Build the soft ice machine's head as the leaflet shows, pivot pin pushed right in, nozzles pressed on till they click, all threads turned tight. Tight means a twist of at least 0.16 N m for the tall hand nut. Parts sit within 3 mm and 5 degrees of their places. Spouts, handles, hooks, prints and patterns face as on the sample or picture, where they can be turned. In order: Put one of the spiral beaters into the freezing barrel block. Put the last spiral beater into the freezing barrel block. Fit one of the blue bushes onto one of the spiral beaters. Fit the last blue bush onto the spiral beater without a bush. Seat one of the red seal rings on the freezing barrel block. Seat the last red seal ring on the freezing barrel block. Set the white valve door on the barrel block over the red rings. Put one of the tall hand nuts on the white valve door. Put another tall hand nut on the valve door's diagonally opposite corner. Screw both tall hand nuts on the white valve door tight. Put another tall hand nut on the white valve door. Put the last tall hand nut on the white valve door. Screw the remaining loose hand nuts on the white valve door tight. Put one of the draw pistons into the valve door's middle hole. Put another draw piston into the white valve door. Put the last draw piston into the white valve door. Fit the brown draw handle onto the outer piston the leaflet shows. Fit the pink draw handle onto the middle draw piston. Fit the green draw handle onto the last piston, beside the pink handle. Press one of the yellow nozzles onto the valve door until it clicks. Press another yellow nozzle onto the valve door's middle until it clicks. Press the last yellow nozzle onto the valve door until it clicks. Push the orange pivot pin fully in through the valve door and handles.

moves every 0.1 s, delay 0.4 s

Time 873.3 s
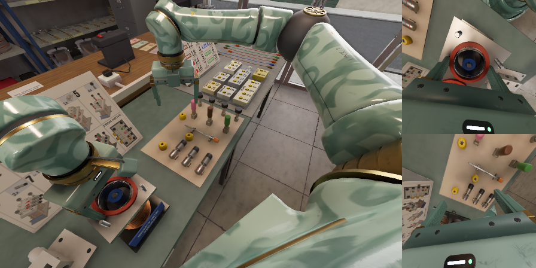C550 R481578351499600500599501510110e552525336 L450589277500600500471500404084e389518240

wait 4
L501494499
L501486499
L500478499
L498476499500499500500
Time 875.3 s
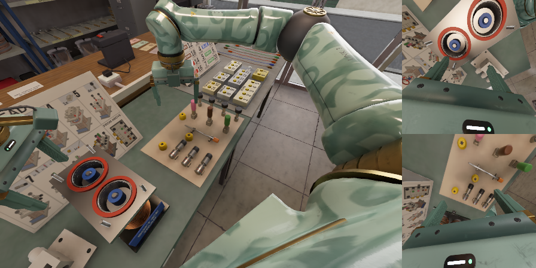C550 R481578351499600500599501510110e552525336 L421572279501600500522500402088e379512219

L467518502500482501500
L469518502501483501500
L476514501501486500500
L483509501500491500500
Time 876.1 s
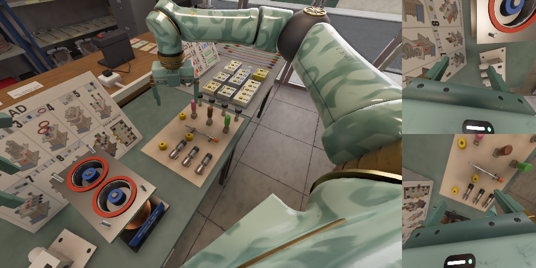C550 R481578351499600500599501510110e552525336 L394584280501600501567500426088e374521211

B500500501
B498496508
L500499500 B495489522
B491481538
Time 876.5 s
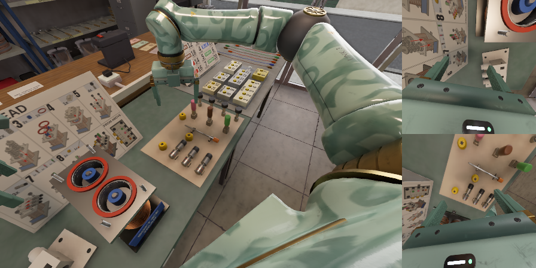C550 R481578351499600500599501510110e552525336 L392586280500600501569501428088e374521210

B489474551
B487470560
B486467566
B486466567
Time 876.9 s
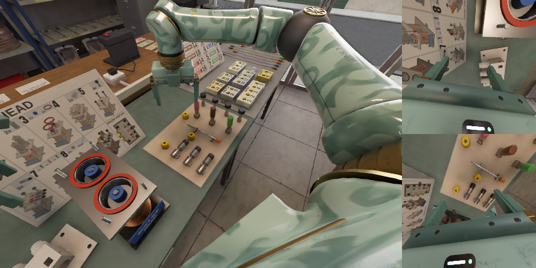C550 R481578351499600500599501510110e552525336 L392586280500600500569500428088e375521210

B486467566
B488471559
B490476549
B492482536
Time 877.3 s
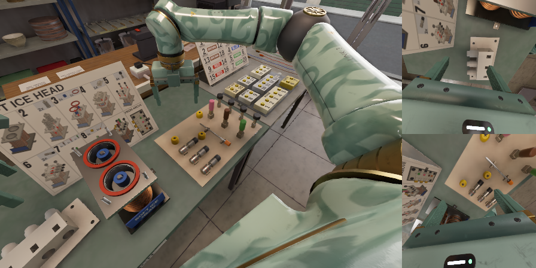C550 R481578351499600500599501510110e553525335 L392585280500600501570500428088e372521214

B495489521
hold
hold
hold
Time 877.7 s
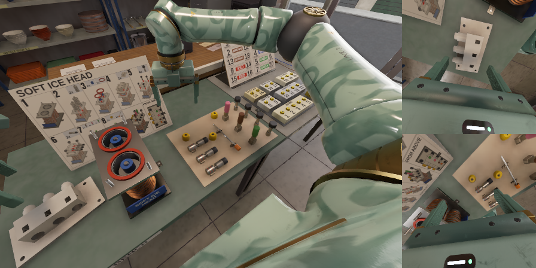C550 R481578351499600500599501510110e552525336 L392585280500600501570500428088e373521212

hold
hold
L500509499
L499521499
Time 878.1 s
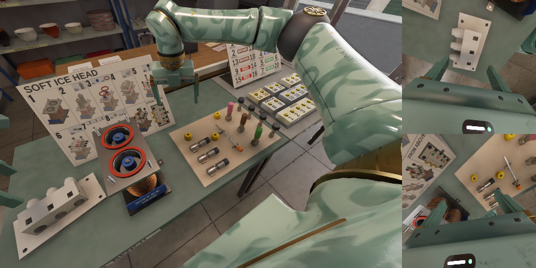C550 R481578351499600500599501510110e552525336 L392586280500600501570500428088e374521210

L498529499
L499531500
L499526499
L499518499
